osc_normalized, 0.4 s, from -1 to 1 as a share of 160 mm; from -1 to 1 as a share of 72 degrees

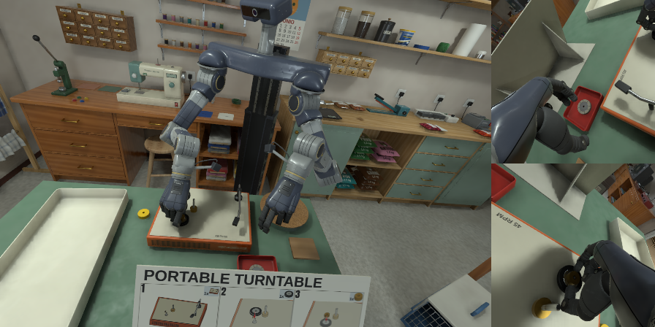R 594 -33 61, 0 -1 -100, 96 27 0, 13, tips 17 27 106, 17 67 108, 6 43 69, -10 40 61, -22 40 54. L 541 238 152, 0 0 -100, -98 20 0, 60, tips 15 -9 124, 24 -84 125, 6 -85 125, -10 -40 66, -22 -39 60. Base. Camera 1001 256 634, -80 -21 -56, -35 93 14

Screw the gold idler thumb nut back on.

[0.009, 0.003, -0.008, -0.003, 0.005, 0.609, 0.72, 0.000, 0.000, 0.000, 0.000, 0.000, 0.000, 0.000, 0.000, 0.000, -0.004, 0.004, 0.007, 0.000, 0.006, 0.003, 0.000, 0.000, 0.000, 0.000, 0.000, 0.000, -0.26, 0.000, 0.000, 0.000, 0.000, 0.000, 0.000, 0.000, 0.000, 0.000, 0.000, 0.000, 0.000, 0.000, 0.000, 0.000, 0.000, 0.000, 0.000]
